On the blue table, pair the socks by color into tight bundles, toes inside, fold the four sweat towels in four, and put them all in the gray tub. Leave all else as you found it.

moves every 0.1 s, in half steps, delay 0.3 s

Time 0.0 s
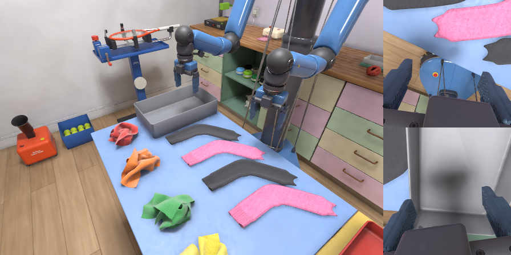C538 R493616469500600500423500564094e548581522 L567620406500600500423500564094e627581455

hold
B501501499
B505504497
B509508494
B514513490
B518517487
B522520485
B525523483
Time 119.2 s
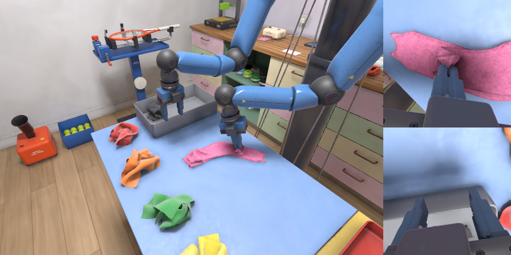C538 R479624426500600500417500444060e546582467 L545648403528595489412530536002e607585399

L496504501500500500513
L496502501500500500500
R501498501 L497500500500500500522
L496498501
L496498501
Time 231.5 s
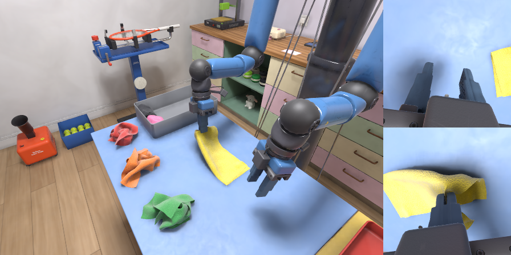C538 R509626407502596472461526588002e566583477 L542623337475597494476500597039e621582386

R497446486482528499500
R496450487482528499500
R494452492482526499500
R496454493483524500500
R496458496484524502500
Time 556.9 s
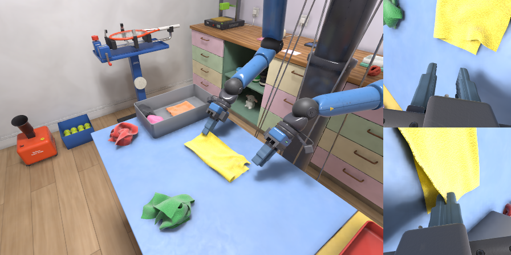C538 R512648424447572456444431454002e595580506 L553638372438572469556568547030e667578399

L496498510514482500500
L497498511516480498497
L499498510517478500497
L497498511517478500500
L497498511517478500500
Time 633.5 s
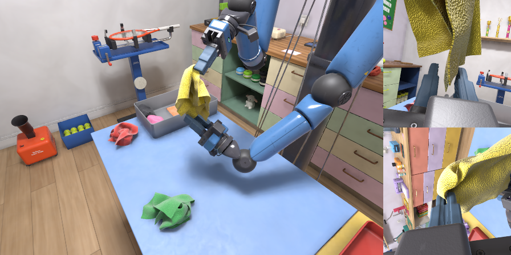C538 R505560386445559440526580554002e566582469 L496600393426456550556500583025e599576384

L504502496
L503502497
hold
hold
L500498500500500500484
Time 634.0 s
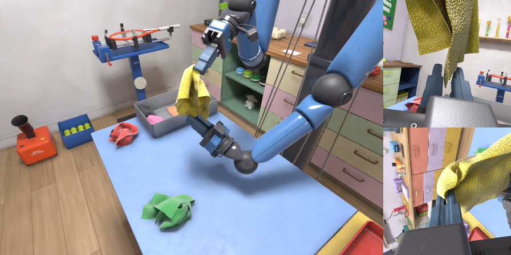C538 R505560386445559440526580554002e566582469 L497601393426456550556500583016e600576383

hold
hold
hold
hold
hold
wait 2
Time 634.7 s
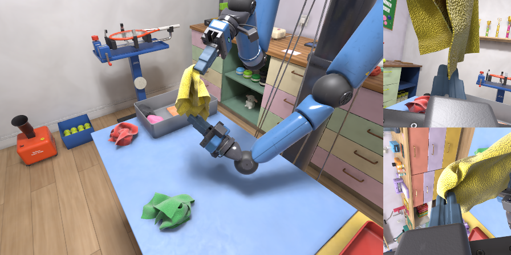C538 R505560386445559440526580554002e566582469 L497601393426456550556500583002e600576383

L506498494493498499500
L510494487486494497500
L514492483483490497500
L517490480480488498500
L518490476476486496500
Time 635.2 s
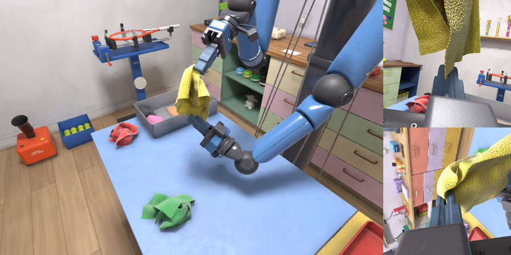C538 R505560386445559440526580554002e566582469 L498600392425459551555503584002e604578384

R499500501 L516488474476486496500
L516488474476486496500
R499500501 L516488474473484496500
R499498501500498500500 L518486473473484496500
L519484474473486496500
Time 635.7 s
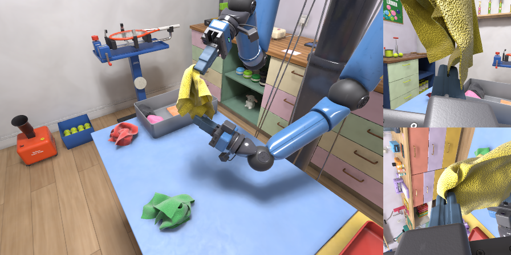C538 R505560386445559440526580554002e566582470 L502597385417472549545519587002e619582388

R500498503 L518484476472486495500
L515484476473486493500
R499500501501500501500 L515484478474488495500
R497500503 L514482480473488493500
R497500503501500501500 L512480479473488493500
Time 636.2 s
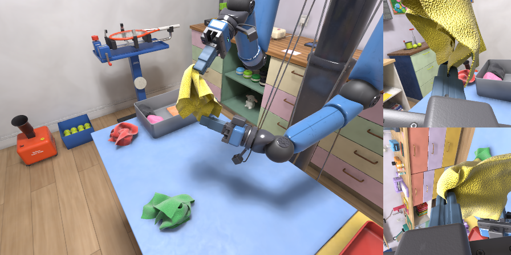C538 R505560387446559440525580555002e566582470 L508593377409491541534542584002e629584392

R499500504503498503500 L514478477473490493500
R499502504503498503500 L514478477473488491500
R497502503503498503500 L514474477473488491500
R497500503503498503500 L512474479472488492500
R499500504504498504500 L511474480472488492500
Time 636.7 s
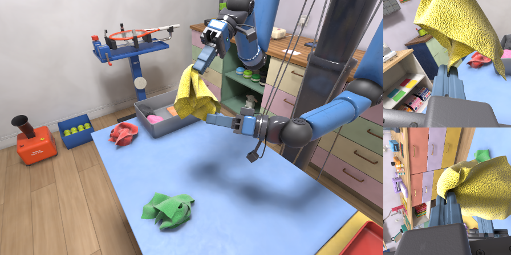C538 R504560387446559440523579557002e566582470 L512588371405507531529561574002e635584395

R499500504504498504500 L511472480472490492500
R500502503504498504500 L511472480472490492500
R499502501504498504500 L510474481472490492500
R497502503504496504500 L510472484474490492500
R499502504503496506500 L508470486476488491500
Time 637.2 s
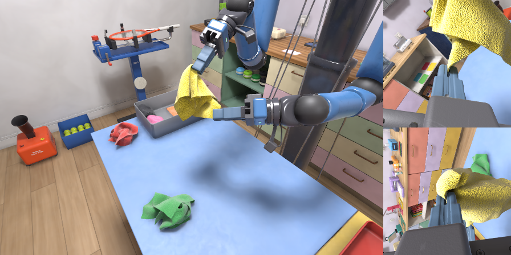C538 R503560388445559441519578560002e566582470 L515580365404522516527577558002e638584397

R499502504504496507500 L505470486476488488500
R499502504507494507500 L504468487474490486500
R497504503507492507500 L505466486474490484500
R497506503507492507500 L505464486476488485500
R497506503507492507500 L504464487476488485500
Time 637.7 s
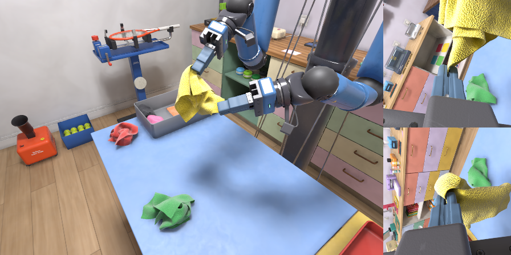C538 R503561389444559442512576564002e566583471 L517572361406534500531586541002e636584396

R500504503507492507500 L504466490477490486500
R500504503507494507500 L504466490481490488500
R497504503507494507500 L504472493483492489500
R499504501506496506500 L503480494486494492500
L501488496491496495500
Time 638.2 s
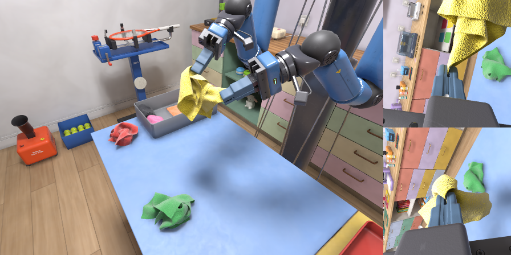C538 R502563390444559442503572569002e567583473 L518563358412544483539588527002e629584393

hold
hold
hold
hold
hold
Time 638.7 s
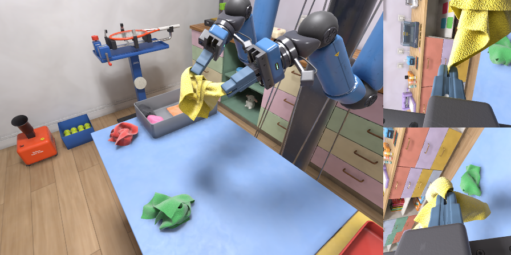C538 R502563390444559442500570572002e567583473 L519559356415547475543588521002e626584392

hold
R499500501500498500505
R500500503500498500508 L500500500
hold
R501500501500500503513 L500500500500498500500
hold
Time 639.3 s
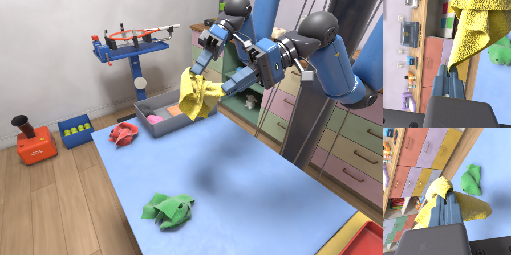C538 R502563390444559442499570572002e567583473 L519560356415547476543588521002e626584392

R500500500501498501505
R500500500 L500500500500498500500
R501500501500498500504
R501500501501498501500 L500500500501498501500
R501502504 L501498499501498501500
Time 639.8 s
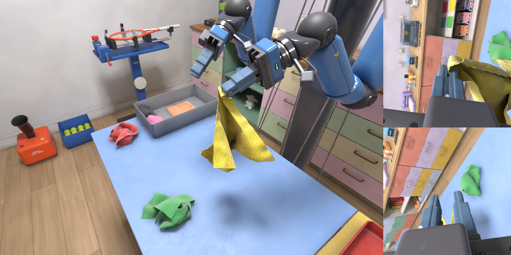C538 R502563390444559442497569572020e568583474 L519560356416547474542588522002e626584392

R502504507501496504500 L501498499500496500500
R502506513502490507500
R502510518503486508500 L499498499500496500500
R502516524504484513504 L500498497500496500500
R501520528505480515500 L500498500500496500500
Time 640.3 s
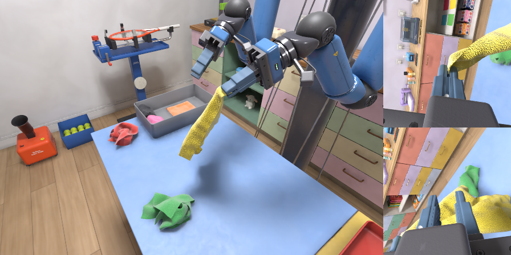C538 R503565393445558439490568573024e569584476 L519560356416547472541588524002e626584392

R503522531506476517505 L501498499499494499500
R503526534507474518500 L500498497499494499500
R503528534507474518506 L499498499500494500500
R505528532507474518500 L499498499500494500500
R506528531507474518500 L500500497500494500500
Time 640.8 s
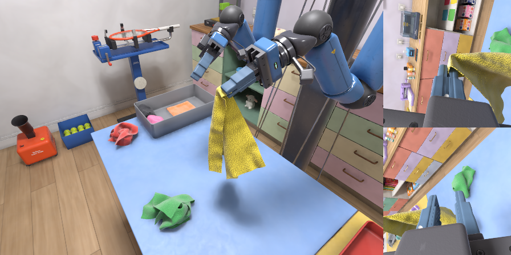C538 R503571401451553431464560572030e578584488 L519559355418547468540588526002e625583392

R508528527506474520500 L500500497500494500500
R509528522506474520500 L501498499500494500500
R510526518506476517500 L500498500500494500500
R510526513506478517503 L499500499500494500500
R513528510503478517500 L499500499500494500500
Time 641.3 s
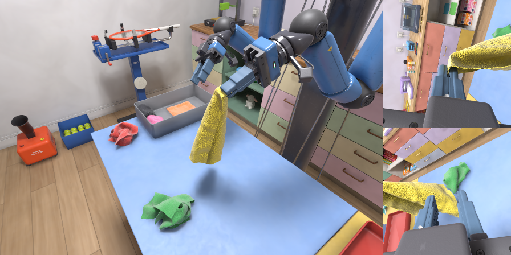C538 R505578408459550424440548564030e588583494 L518559355420547463539588528002e624583393

R516528507500478517500 L500500500500494500500
R516528504499478518500 L500500500500494500500
R517528503499476518500 L499498499500494500500
R518530501500476517500 L499498499500494500500
R518532501500476517500 L499500499500494500500
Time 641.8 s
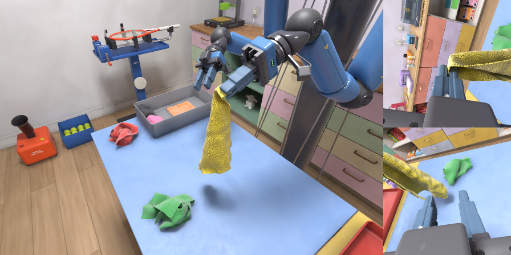C538 R508586410468545416420535549033e595581496 L518559355422547459537588530002e623583393

R518532501499476518500 L499500499500494500500
R518532501500478520500 L499500499500494500500
R518530498500478517500 L500500500499494501500
R518528498500478517500 L499498501499494501500
R518528498500480517500 L500498500500494500500
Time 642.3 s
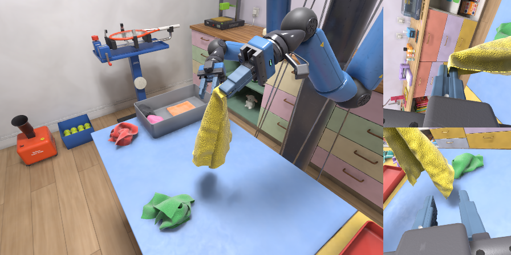C538 R514596411482540410406519527033e598581495 L518559354425547454535588533002e622583393

R517528500500482514500 L499500499
R514524500499484513500 L499500499500496500500
R513520498500484511500 L500500500500494500500
R510518498499486510500 L500500500
R508514500500490508500 L500500500500498500500
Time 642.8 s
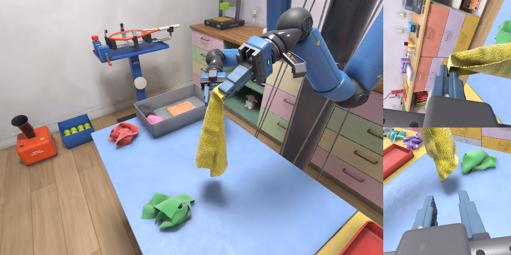C538 R518603410492537408401506511033e597581494 L517559354427547450533588534002e621583393

R506508500
R503502500500498500500
hold
R500498500
hold
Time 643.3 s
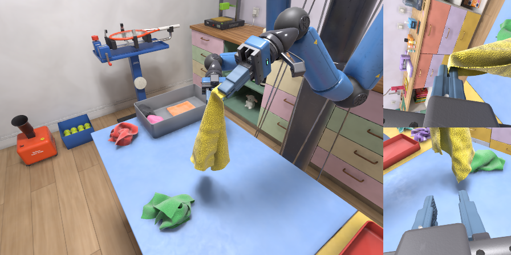C538 R520606410497537407400500503033e596581493 L517559354428547449533588535002e620583393

hold
hold
hold
hold
hold
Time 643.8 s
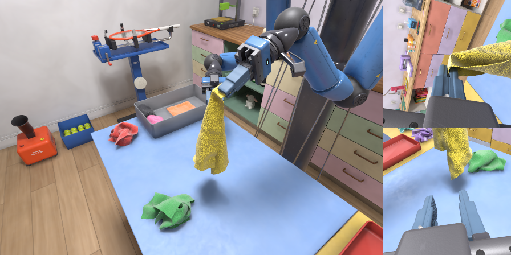C538 R520606410497537407400500503033e596581493 L517559354428547449533588535002e620583393

hold
hold
hold
hold
hold
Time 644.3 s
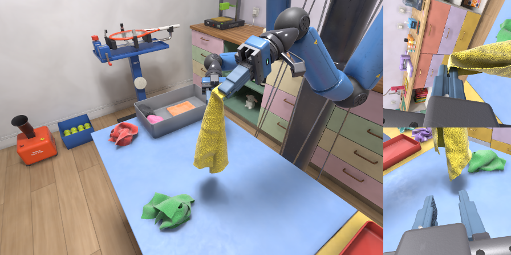C538 R520606410497537407400500503033e596581493 L517559354428547449533588535002e620583393

hold
hold
hold
hold
hold
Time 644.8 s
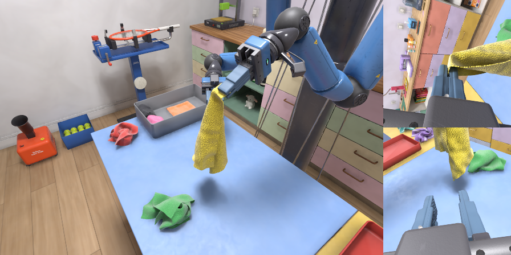C538 R520606410497537407400500503033e596581493 L517559354428547449533588535002e620583393

hold
hold
hold
hold
hold
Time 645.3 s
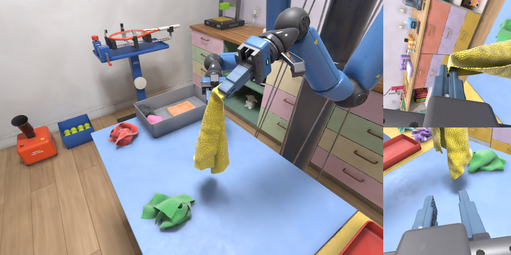C538 R520606410497537407400500503033e596581493 L517559354428547449533588535002e620583393

hold
hold
hold
hold
hold
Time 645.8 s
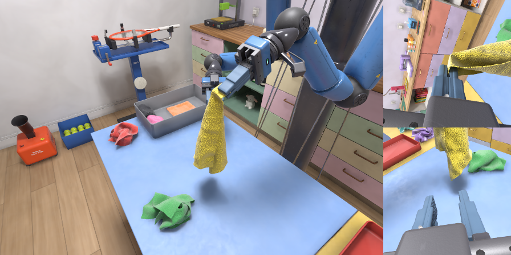C538 R520606410497537407400500503033e596581493 L517559354428547449533588535002e620583393

hold
hold
hold
hold
hold
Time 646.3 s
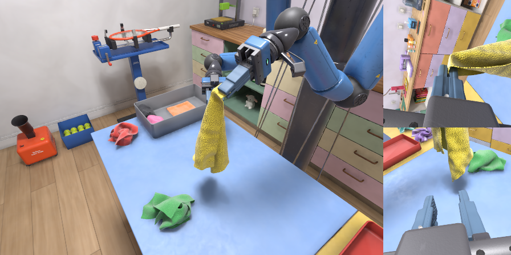C538 R520606410497537407400500503033e596581493 L517559354428547449533588535002e620583393

hold
hold
hold
hold
hold
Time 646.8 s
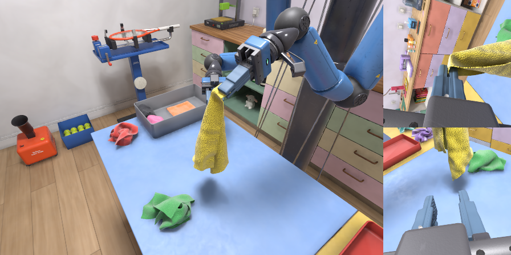C538 R520606410497537407400500503033e596581493 L517559354428547449533588535002e620583393

hold
hold
hold
hold
hold
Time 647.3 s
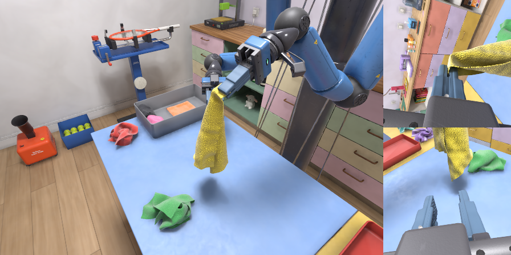C538 R520606410497537407400500503033e596581493 L517559354428547449533588535002e620583393

hold
hold
hold
R498500484499498501497
R497498469496494501500
R496498460493492499500
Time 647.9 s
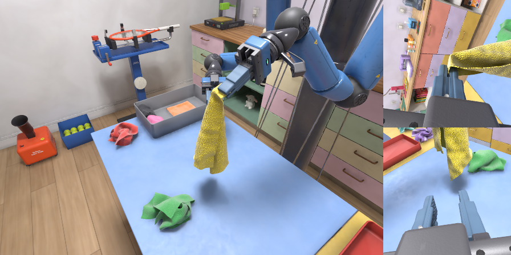C538 R520606410497537407400500503033e596581493 L517559354428547449533588535002e620583393

R498496456493490499500
R496496452492490500500
R495496451492490500495
R496496449492490500500
R496496449492490500500
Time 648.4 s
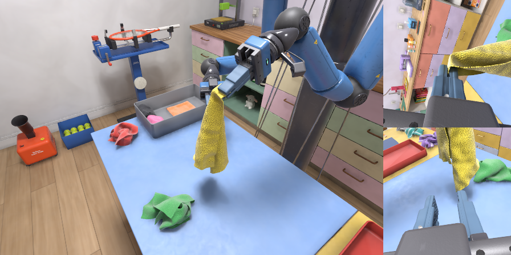C538 R519605399505531405400500495030e587583492 L517559354428547449533588535002e620583393

R496496452493490499500
R496496455493492499497
R496498460494492500500
R498498468494494500500
R500498483 L500498500
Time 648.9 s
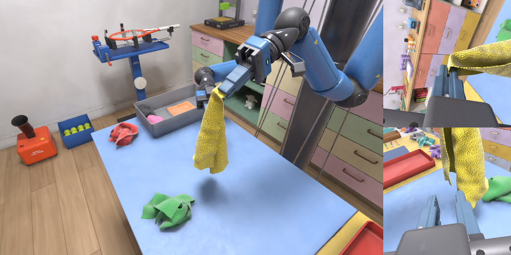C538 R518604385514524404401500486022e576584486 L517559354428547449533588535002e620583393

R501498496
R501498501500498500500
hold
hold
hold
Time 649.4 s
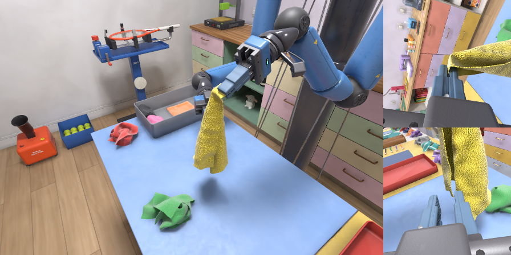C538 R518604381517521404402500483022e573584483 L517559354428547449533588535002e620583393

hold
hold
R501502493
R503504483
R502504477
R501504476
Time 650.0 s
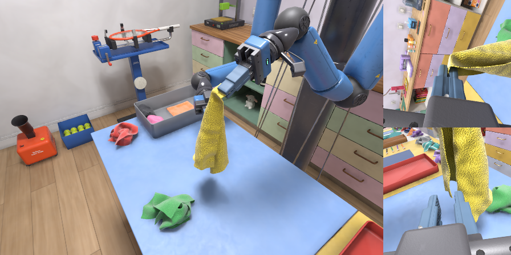C538 R518604379517521404402500482022e572584483 L517559354428547449533588535002e620583393

R502504474
R502504474500502500500
R504504476
R504504476
R502504477
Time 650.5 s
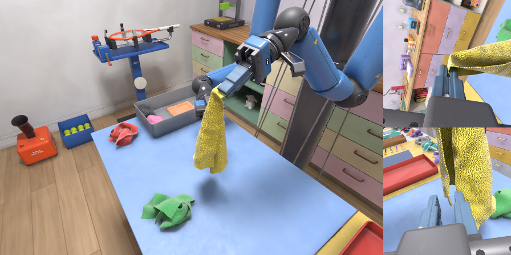C538 R519606372516521404401500483022e570584481 L517559354428547449533588535002e620583393

R503504483
R500502492
R500500497
hold
hold
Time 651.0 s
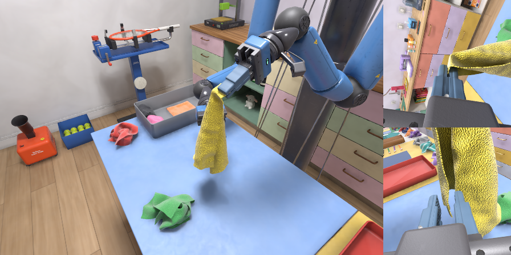C538 R519607368516521404401500483022e568584478 L517559354428547449533588535002e620583393

hold
hold
hold
hold
hold
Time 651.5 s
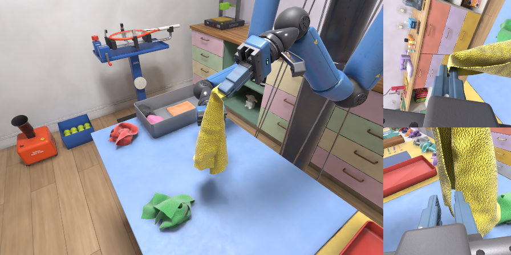C538 R519607368516521404401500483022e568584478 L517559354428547449533588535002e620583393

R500498500500500500478
hold
hold
hold
hold
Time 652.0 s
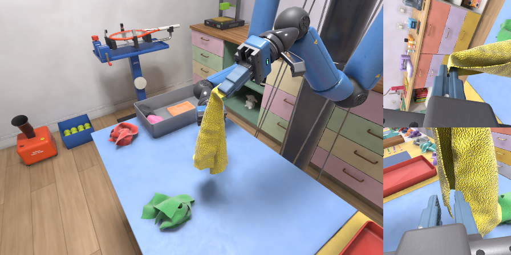C538 R519607368516521404401500483022e568584478 L517559354428547449533588535002e620583393

hold
hold
hold
hold
hold
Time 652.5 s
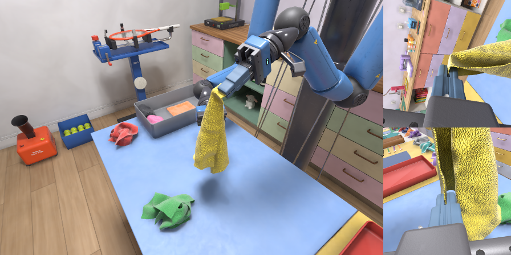C538 R519607368516521404401500483002e568584478 L517559354428547449533588535002e620583393

hold
hold
hold
R496494510502502507500 L501500501
R492488520502506516500 L503502503
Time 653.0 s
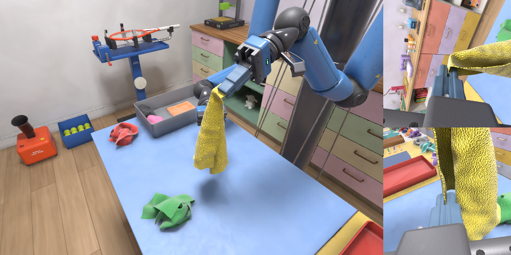C538 R519607368516521404401500483002e568584478 L517559354428547449533588535002e620583393

R491484527503508520500 L504502504
R489482531503510523500 L506500506499500499500
R488482533505510524500 L504500507
R488480536505510527500 L503502506
R487478537505512530500 L504504504501500499500
